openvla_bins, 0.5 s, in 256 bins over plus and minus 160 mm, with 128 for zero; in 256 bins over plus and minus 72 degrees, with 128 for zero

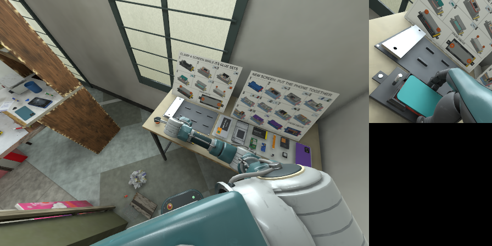R -15 40 749, 0 54 84, 43 -76 49, 62, tips 16 8 124, 24 85 126, 6 85 125, -10 42 56, -22 42 51. Base. Head -18 57. Camera 691, 0 -54 -84

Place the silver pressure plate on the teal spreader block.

128 121 118 128 128 128 186 128 127 128 128 130 128 128 130 128 128 126 133 128 127 133 128 128 128 128 128
